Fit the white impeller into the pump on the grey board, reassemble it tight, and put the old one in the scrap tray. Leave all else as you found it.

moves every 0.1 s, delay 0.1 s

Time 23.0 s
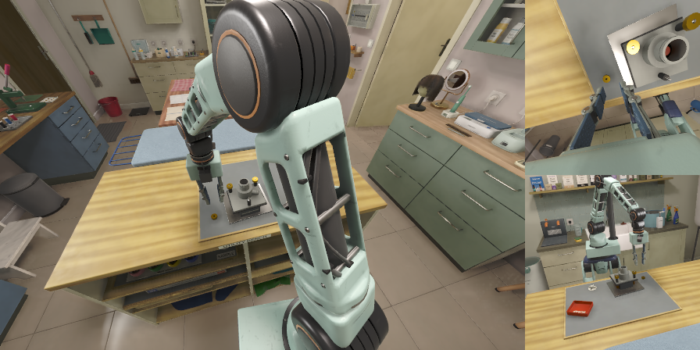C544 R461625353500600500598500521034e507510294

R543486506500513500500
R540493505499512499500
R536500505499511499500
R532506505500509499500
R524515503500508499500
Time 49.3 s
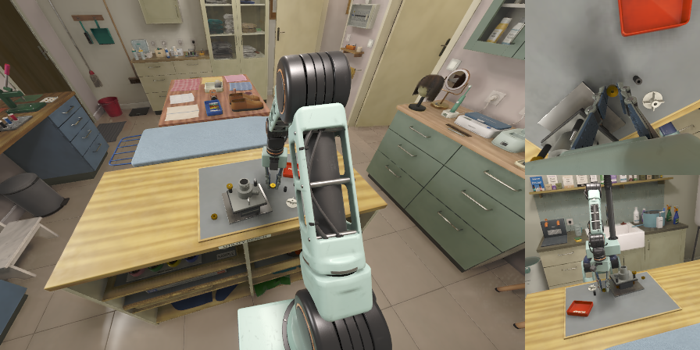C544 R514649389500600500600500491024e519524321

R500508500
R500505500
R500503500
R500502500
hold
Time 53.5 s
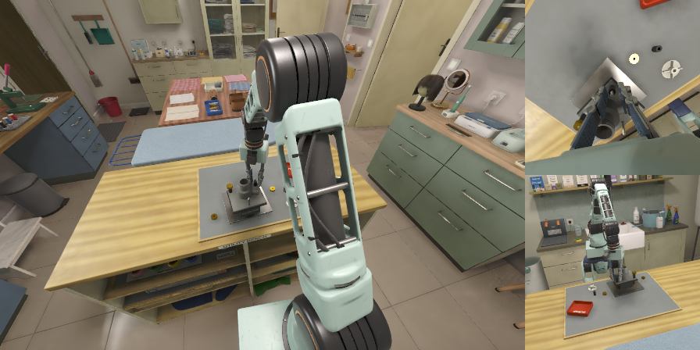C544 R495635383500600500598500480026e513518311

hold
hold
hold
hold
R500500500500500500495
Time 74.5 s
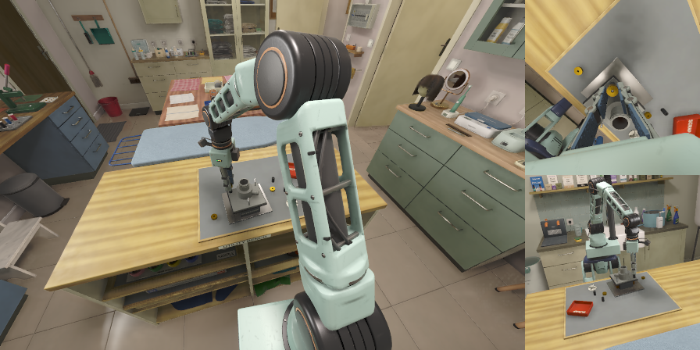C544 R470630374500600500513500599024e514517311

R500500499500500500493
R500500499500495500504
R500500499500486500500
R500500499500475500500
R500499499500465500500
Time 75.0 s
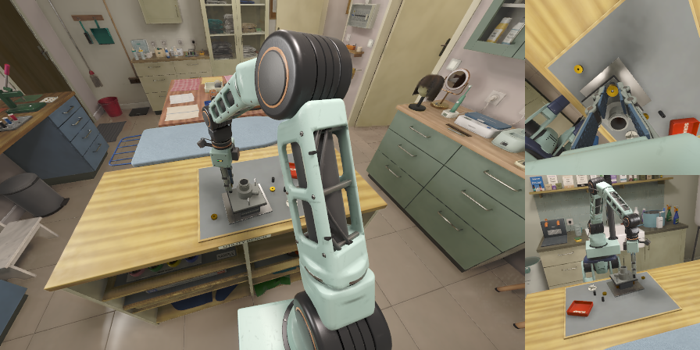C544 R470630374500600500503500600024e514517311

R500498499500463500500
R500498500500467500500
R500499500500477500500
R500499500500489501500
hold
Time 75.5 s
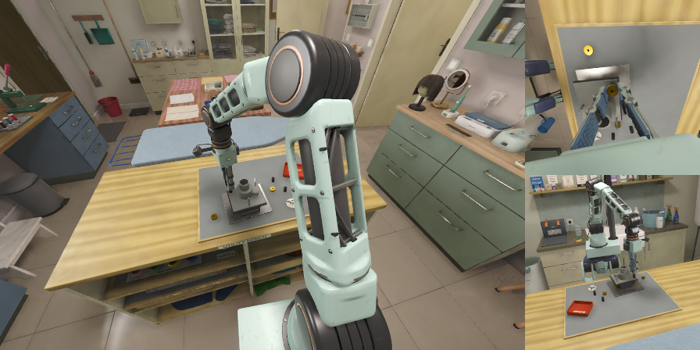C544 R470629373500600500447500585024e518518313

R500500500500500500500
hold
R500498500
R500493500
R498488499500501500500
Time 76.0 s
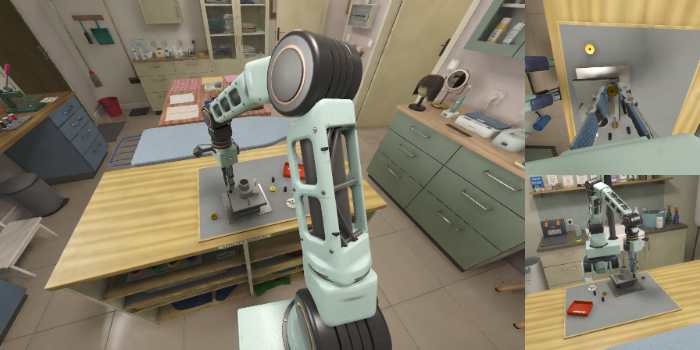C544 R470629373500600500446500584024e518517313

R494485497500503500500
R484488494500505500500
R473494490500508500500
R467506488500510500500
R466519488500511500500
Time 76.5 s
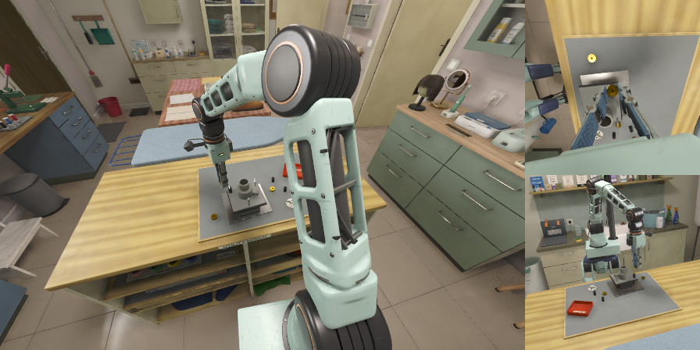C544 R461624370500600500454500589024e513517311

R473532490500512500500
R482542493500512500500
R491543496500511501500
R496538498500509501500
R499531500500506500500
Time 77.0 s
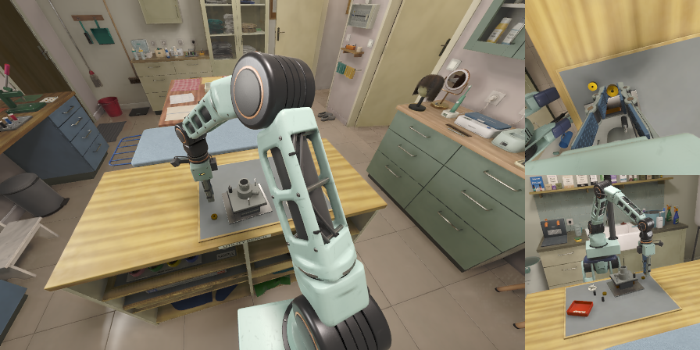C544 R451641366500600500472500596024e505524316

R500523500
R500516500
R500510500
R500506500
R500504500
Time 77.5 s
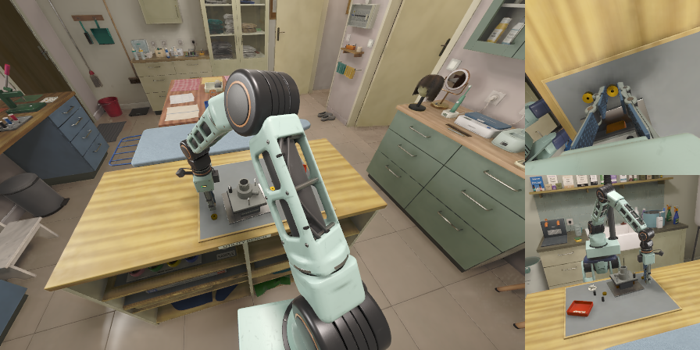C544 R450652366500600500477500597024e501529320

hold
hold
R500500500
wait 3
R500500500500500500511
hold
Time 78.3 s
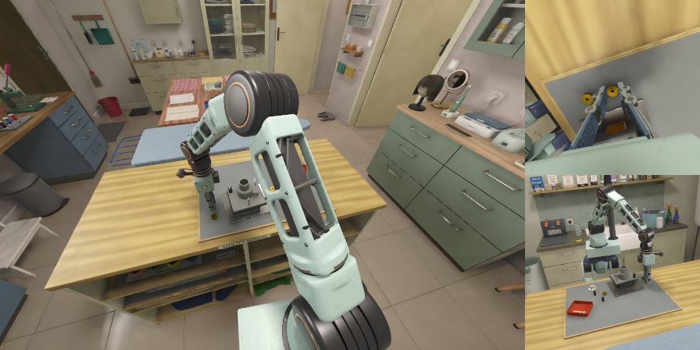C544 R450653366500600500477500597024e501529320

hold
hold
hold
hold
R500497500
R500492499
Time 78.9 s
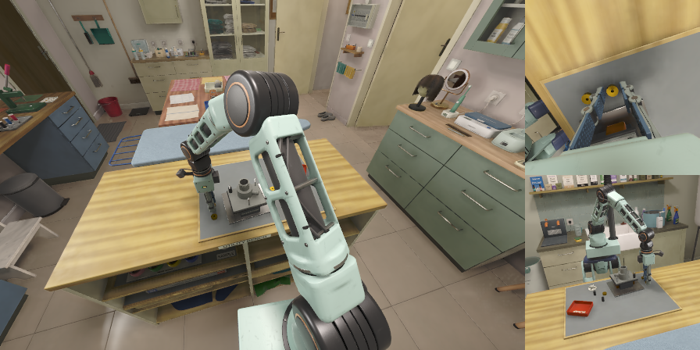C544 R450653366500600500477500597035e501529320

R500482499
R501472500500502500500
R502462501500505500500
R505456503500507500500
R512454505500509500500
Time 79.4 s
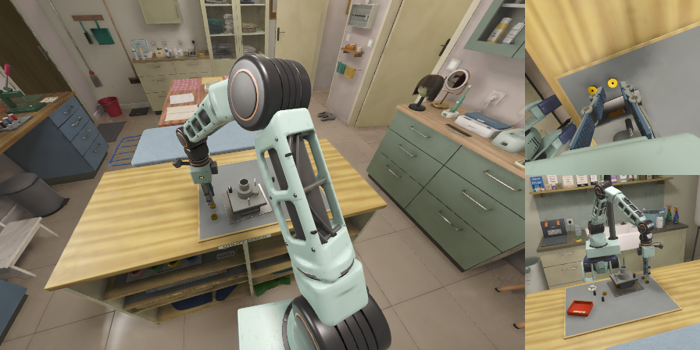C544 R451636366500600500484500599035e506522314

R520458507500509500491
R528471510500509500500
R533484513499508500500
R531496512499507500500
R524504510500505499500
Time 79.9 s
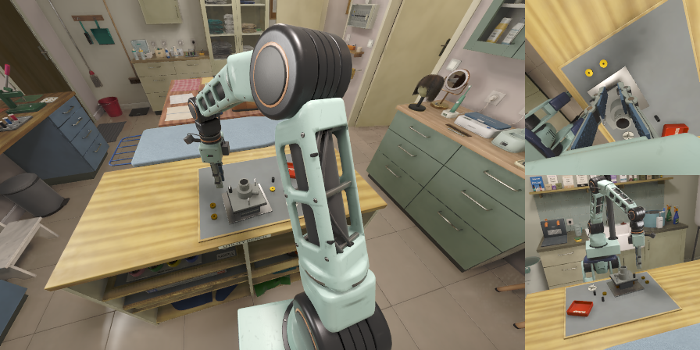C544 R465623372499600500500500600026e514516309

R514507505500503499500
R507507502500502500500
hold
hold
R499500500
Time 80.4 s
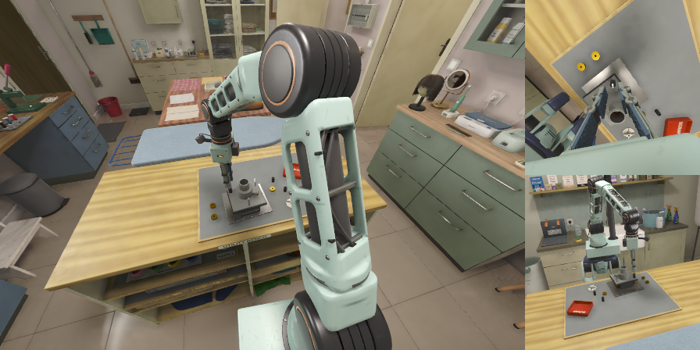C544 R470625373500600500503500600026e515516309

hold
R500501500
R500504500
R500507500
R500512500
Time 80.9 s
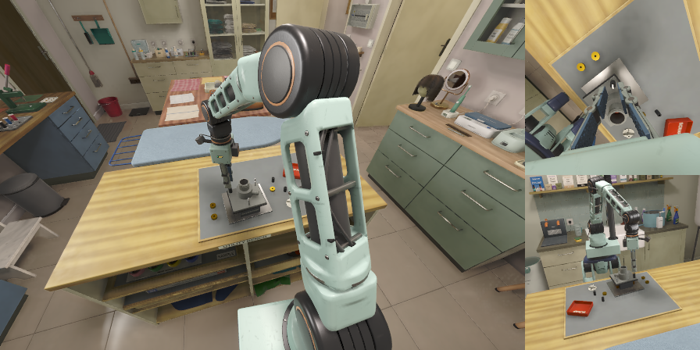C544 R470626373500600500503500600026e515516310

R500517500
R500517500
R500514500
R500510500
R500507500
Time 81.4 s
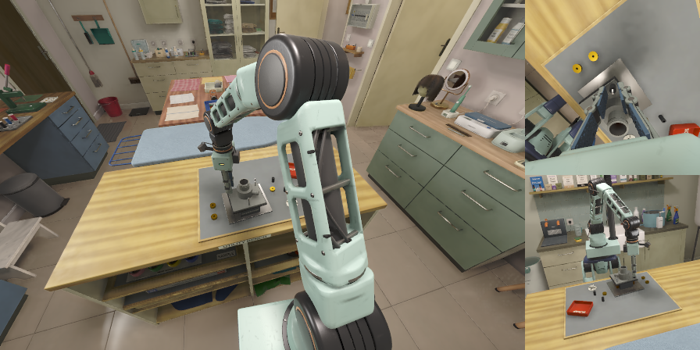C544 R470634373500600500503500600026e514518313

R500503500
hold
hold
R500500500500500500483
hold
hold
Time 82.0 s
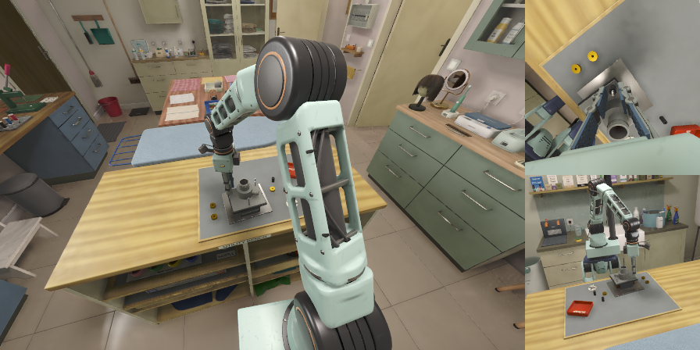C544 R470635373500600500503500600018e514519313

hold
hold
R500500500500500500495
hold
R500500500500500500504
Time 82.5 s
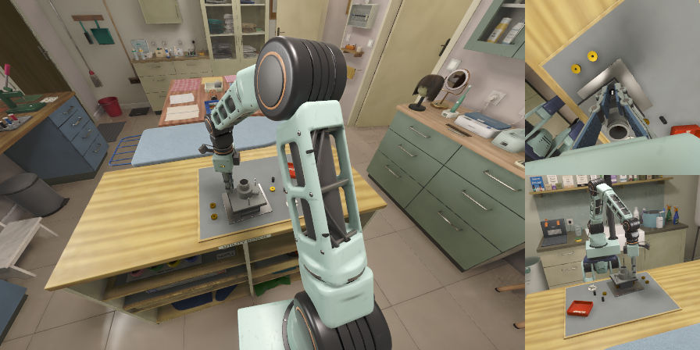C544 R470635373500600500503500600013e514519313

hold
hold
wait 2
R500495500
R500490500
R500485500
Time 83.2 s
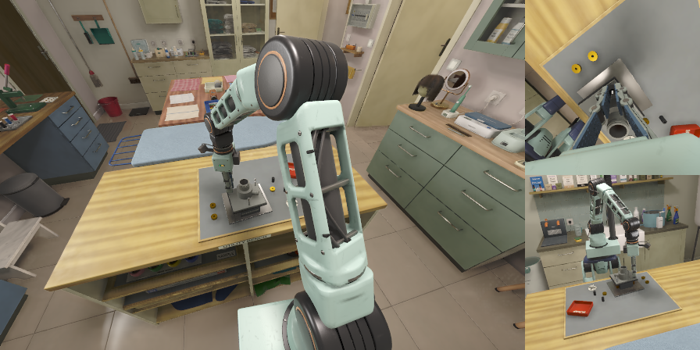C544 R470634373500600500503500600013e514519313

R500483500
R500481500
R499481500
R495482501500501499500
R487485503499503499500
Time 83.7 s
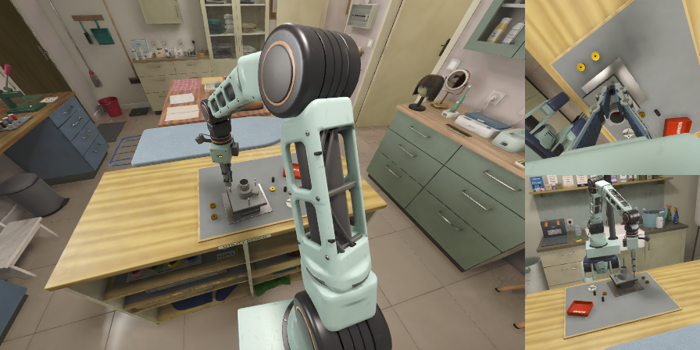C544 R469624373500600500503500600013e515516309

R475493506499504500500
R464502509500505500500
R459513510500506500500
R460524510500507500500
R468535508501507501500
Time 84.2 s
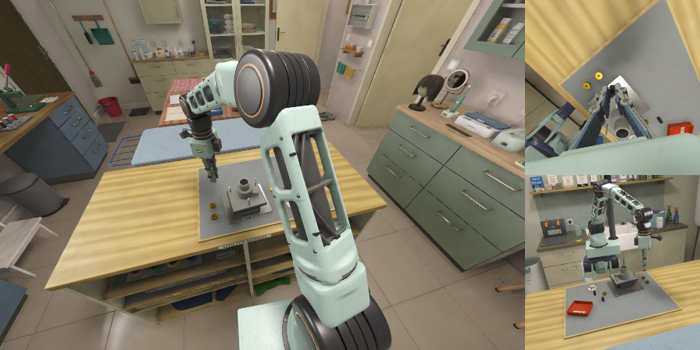C544 R453625377501600499513501599013e507522315

R479541505501506501500
R489541503501505501500
R496537502501504501500
R499529500501503501500
R500521500
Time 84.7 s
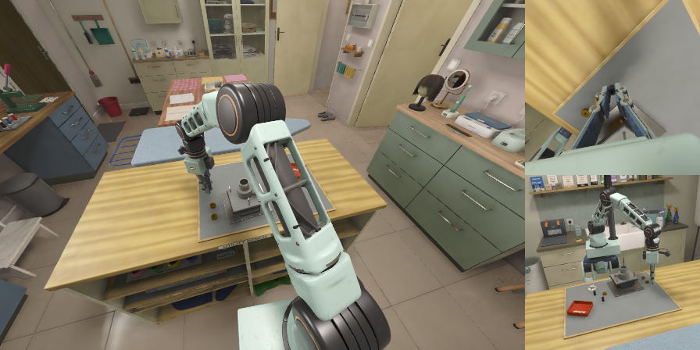C544 R444645379500600500522500598013e497534322

R500514500500500500500
R500509500
R500505500
R501503500
hold
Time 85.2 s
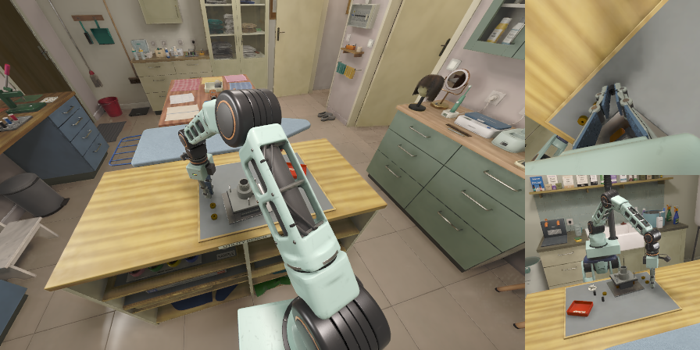C544 R444651379500600500523500597013e496537324

hold
R500502500500500500514
hold
hold
R500499500
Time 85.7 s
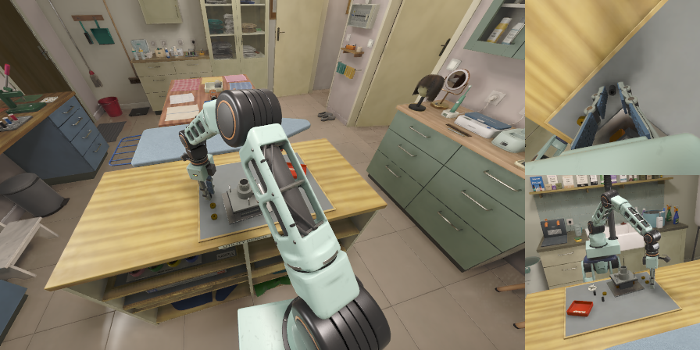C544 R444652379500600500523500597027e496537324

hold
hold
hold
R500496500
R500490500
R500480500
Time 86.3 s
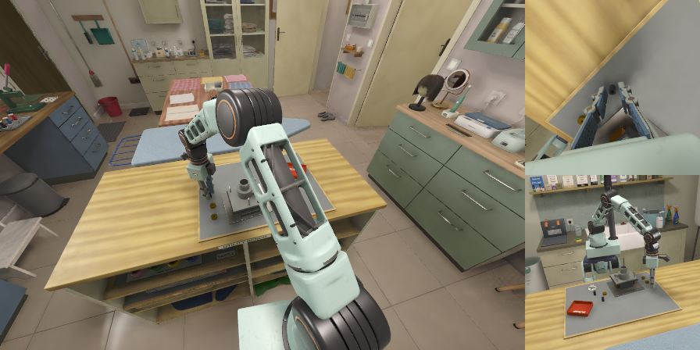C544 R444649379500600500523500597027e496536324

R500472500500501500500
R502462500500502500500
R506456499500503500500
R512453498500503500500
R519456496499503500500
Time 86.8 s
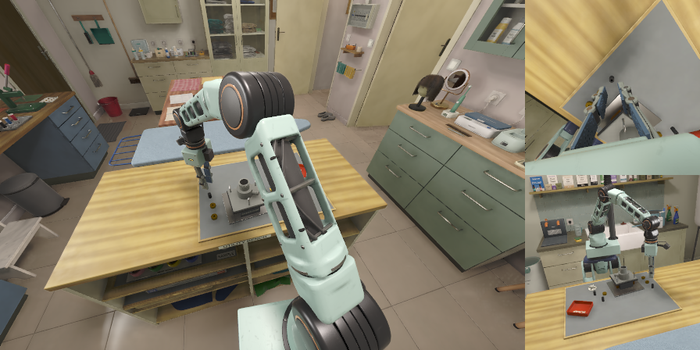C544 R447629379500600501526499596027e501526317

R529463494499503499500
R538472492500504499529
R544482491500504500500
R546489491499503500500
R545496492499503500500
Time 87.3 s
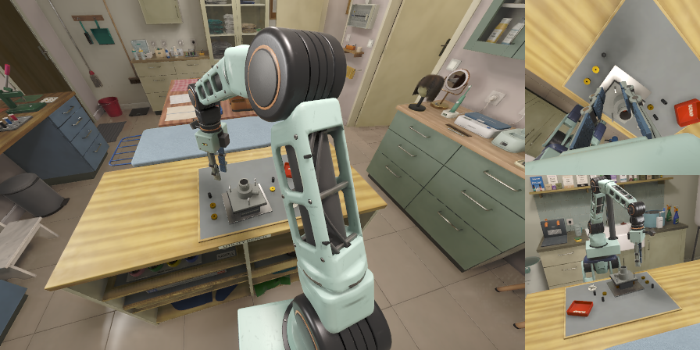C544 R465615375500600501532500595043e511516309

R541501492
R533504493500502499500
R525505495
R515506497499501499500
R508506498
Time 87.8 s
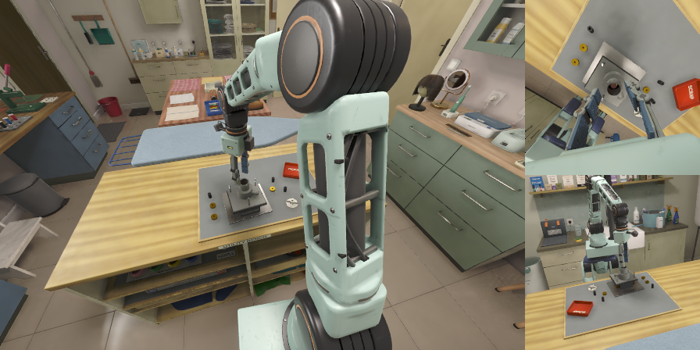C544 R483617372500600500536500593056e520510301

R503504499
hold
hold
R500505500
R500510499
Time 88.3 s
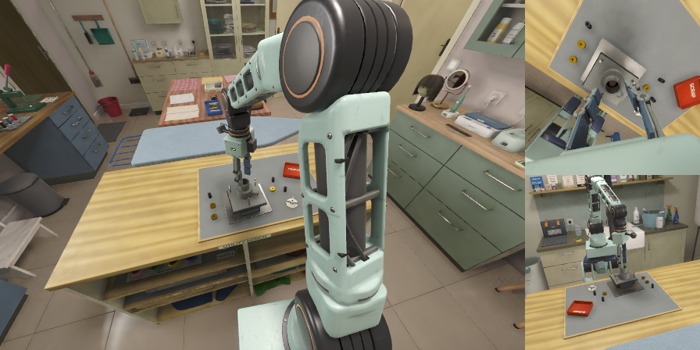C544 R485618371500600500536500593056e521510301

R500515500
R499517500
R500515500
R500509500
R500504500
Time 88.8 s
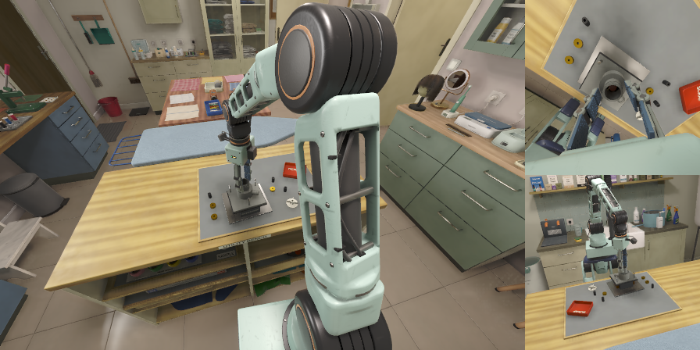C544 R485626371500600499536500593056e520512304

hold
hold
R500500500501501500477
hold
R501500500500500500500
R501500500
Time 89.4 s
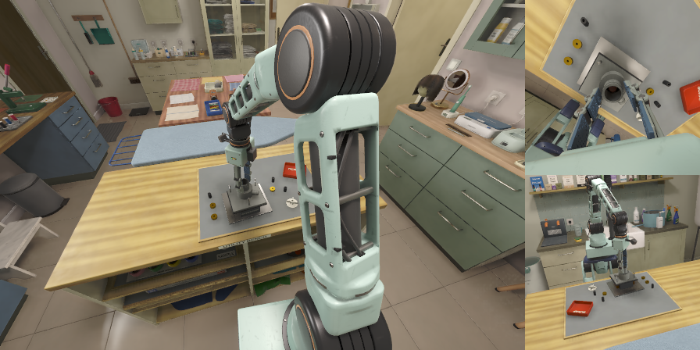C544 R485626371500600500536499593043e520512304

hold
hold
R500500500500500500492
hold
hold
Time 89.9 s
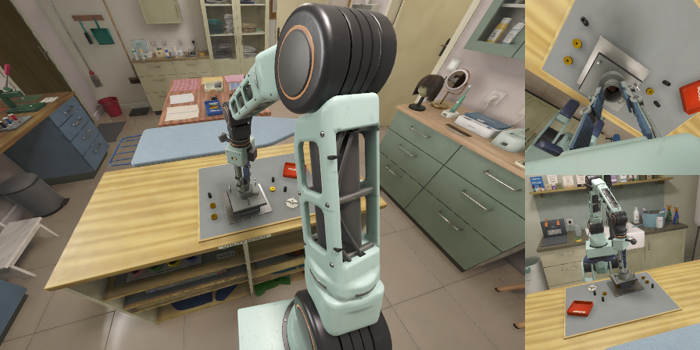C544 R485626371500600500536500593039e520512304

hold
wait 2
R500495500
R500489500
R500483500
R500479500
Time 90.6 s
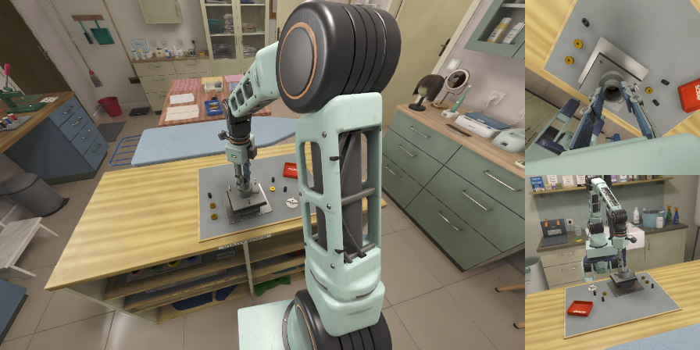C544 R485622371500600500536500593038e520511302

R500478500
R499480501
R499482506
R499485513
R499490527
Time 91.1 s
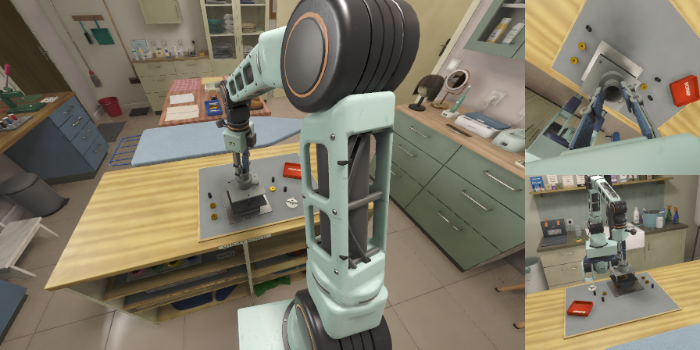C544 R485612373500600500536500593038e521509300

R498494541
R498498551
R498501554
R498507554
R498514552
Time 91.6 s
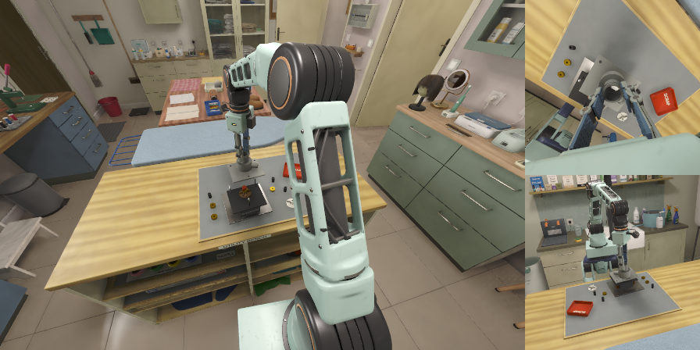C544 R483611400501600499536501593038e516525321

R498527545
R498538535501500501500
R499544522
R500542511
R500535504
